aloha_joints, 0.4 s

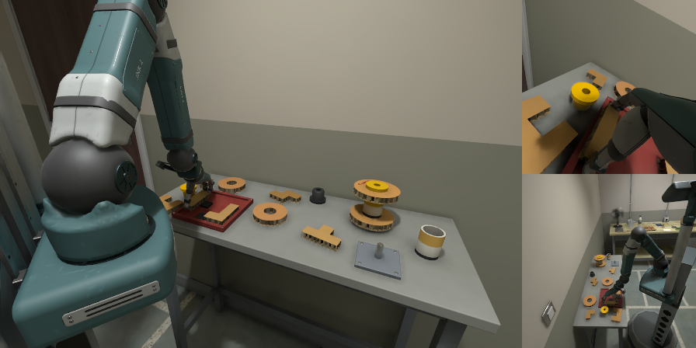R joints -54 31 139 -31 24, 293 367 31, -14 22 -97, 82 58 2, 96, tips 13 -13 122, 21 103 125, 5 102 125. Torso joints 667. Base. Camera 113 -414 439, 45 81 -38, 87 -49 -1
[-0.942, 0.550, 2.434, -0.547, 0.415, 1.00, 0.013, -0.013, 0.122, 0.021, 0.103, 0.125, 0.005, 0.102, 0.125, 0.667, 0.000, 0.000, 0.000]

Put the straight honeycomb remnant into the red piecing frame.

[-0.942, 0.543, 2.437, -0.545, 0.414, 0.89, 0.016, 0.003, 0.125, 0.021, 0.087, 0.128, 0.004, 0.092, 0.125, 0.667, 0.000, 0.000, 0.000]
